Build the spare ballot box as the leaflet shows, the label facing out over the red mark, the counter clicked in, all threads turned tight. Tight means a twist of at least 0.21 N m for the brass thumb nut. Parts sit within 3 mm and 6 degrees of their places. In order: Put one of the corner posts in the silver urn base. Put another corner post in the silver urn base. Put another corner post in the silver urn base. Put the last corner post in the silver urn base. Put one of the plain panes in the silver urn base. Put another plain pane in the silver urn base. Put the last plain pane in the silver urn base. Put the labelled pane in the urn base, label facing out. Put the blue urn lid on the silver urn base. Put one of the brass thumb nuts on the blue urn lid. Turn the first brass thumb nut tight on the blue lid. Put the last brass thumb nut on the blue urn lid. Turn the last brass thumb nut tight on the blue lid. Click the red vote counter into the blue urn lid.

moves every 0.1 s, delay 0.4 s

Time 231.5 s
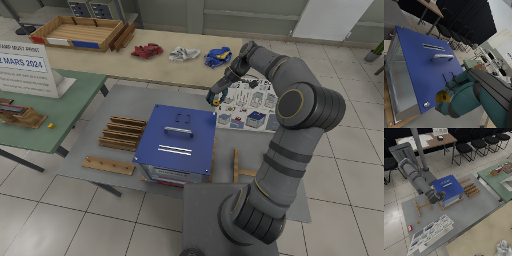C556 R524625364500600500405500468021t514522604i518556606m504554605e555560300 E500556

R500515500
hold
R500501500
hold
hold
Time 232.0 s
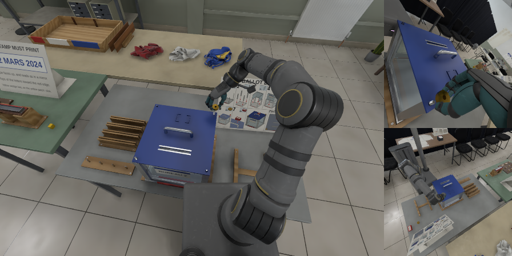C556 R524632364499600500405500468021t514522604i518556606m504554605e556562301 E500556

hold
R500501500
R500504500
R499506500
R499506500
R499505500499500500500
R500505500
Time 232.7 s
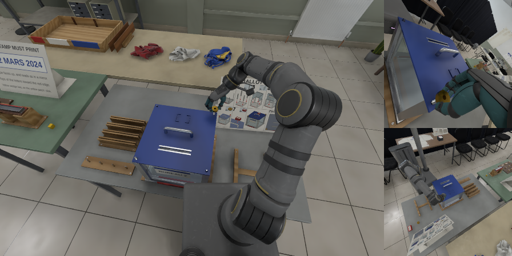C556 R523634364500600500405500468021t514522604i518556606m504554605e556562302 E500556

hold
R500502500
R500502500
R500503500
R500505500
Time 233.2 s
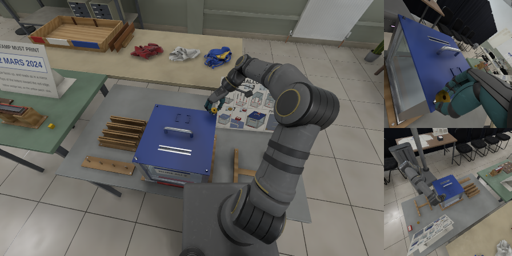C556 R523637364500600499405499468021t514522604i518556606m504554605e556563303 E500556

R500505500
R500503500
hold
hold
hold
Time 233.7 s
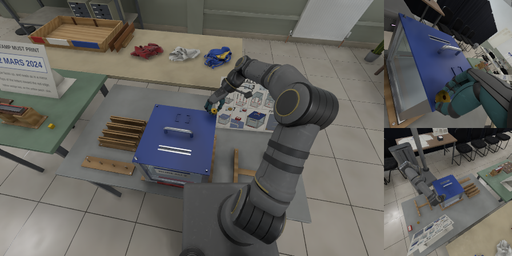C556 R523638364500600499405500468021t514522604i518556606m504554605e556564303 E500556

R500498500
R500497500
R500494500
R500493500
R500492500
R500494500
hold
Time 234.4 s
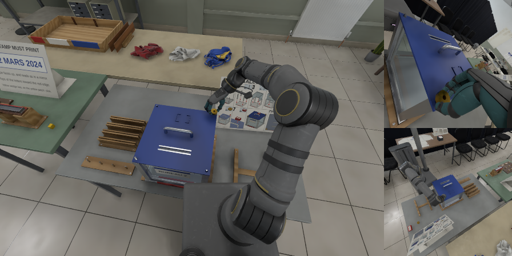C556 R523639364500600499405499468021t514522604i518556606m504554605e556564303 E500556

hold
hold
R500500500
R499501500
R498502500
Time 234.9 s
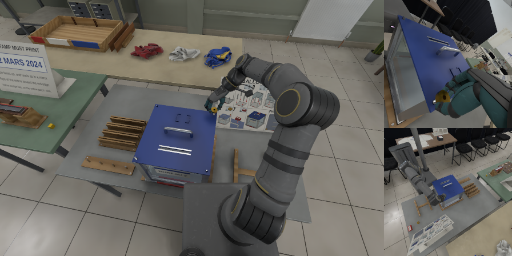C556 R523636364500600500405499468021t514522604i518556606m504554605e556563303 E500556

R497502499
R497502500501500500500
R498501500
hold
R500500500
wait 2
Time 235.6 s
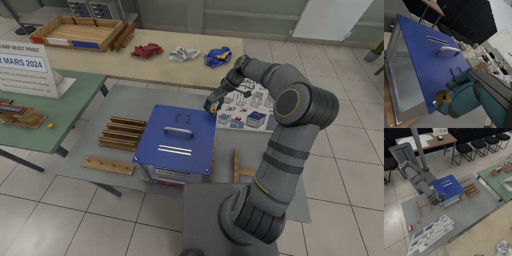C556 R522637364500600500405500468021t514522604i518556606m504554605e556563303 E500556

hold
R501501500
R501502501
R501504501499501499500
R501505501
R500506500
R500506500500500500500
R500507500
R501507500
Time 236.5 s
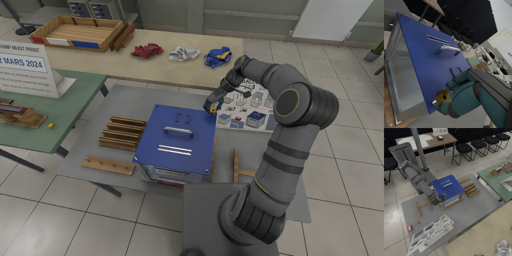C556 R522637364500600500405500468021t514522604i518556606m504554605e556563303 E500556

R501508500
R501509501
R499505500t503512495
Rt503508497i500498499
Rt504508497i500497499
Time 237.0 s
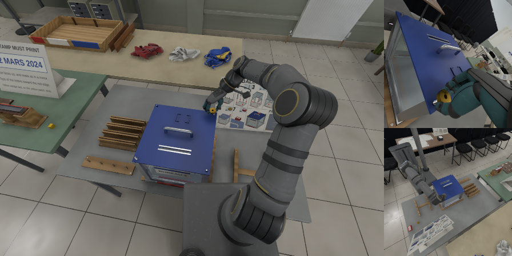C556 R522638364500600500405500469021t513522604i518556606m504554605e556563304 E500556

hold
Rt504508497
hold
Rt504508497
Rt504506498
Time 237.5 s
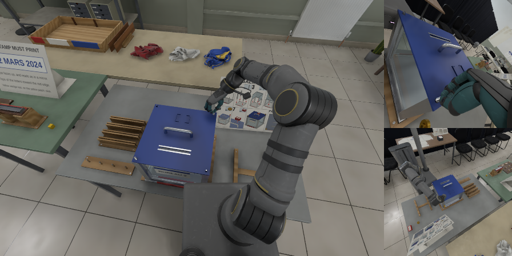C556 R522639365501600500405501469000t514534601i517543602m504547602e556564304 E500556

hold
hold
hold
hold
Rt503504499
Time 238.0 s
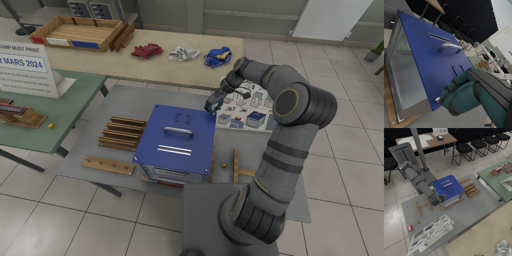C556 R522639365501600500405501469000t515534601i517543602m504547602e556564304 E500556

hold
hold
R498492499t498489503i501513503m499509503
R498479497t497480504i501519503m499515503
R501466490500499501500t497472503i500522503m499519503
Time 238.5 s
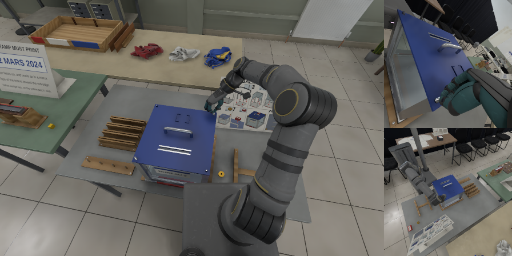C556 R522639365501600500405501469000t515533601i517543602m504547602e556564304 E500556

R506461478500497501500t499484501i500515501m500513501
R512471461500495501500t500495500
R515485446499493500500
R517496437499492500500
R518500434499492500500
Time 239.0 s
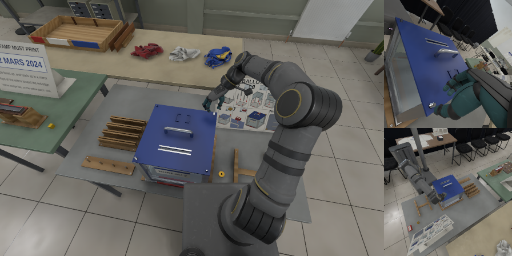C556 R522632362500600500405500468038t512512605i518563605m503563606e555561301 E500556

R518500434499492501500
R518501434499492500500
R517506436499492500500
R515514441499492500500
R511533459
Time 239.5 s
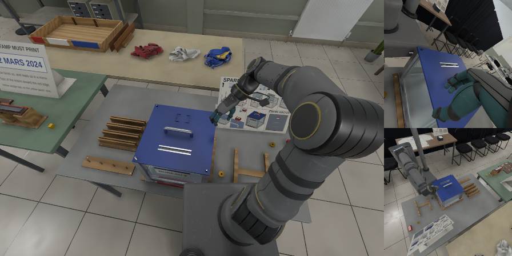C556 R529626339500600501409500459044t512511605i518568605m503567606e551550283 E500556

R507551478
R503564494
R501567499499499500500
R500567500
R500567500
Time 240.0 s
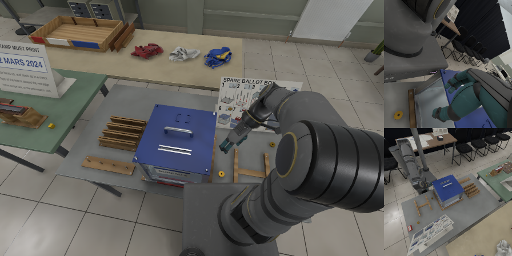C556 R536633315499600501413500450044t512511605i518568605m503567606e538545267 E500556

R500567500
R500566501
R500563501
R500559500
R500549500
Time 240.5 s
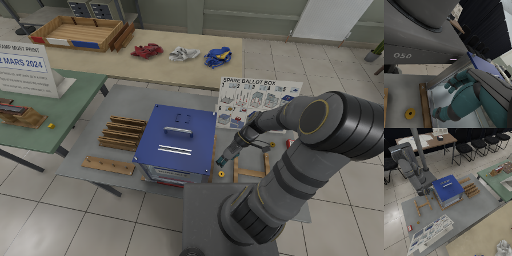C556 R536663314499600499414498449044t512511605i518568605m503567606e555551284 E500556

R500536500
R501520500
hold
hold
hold
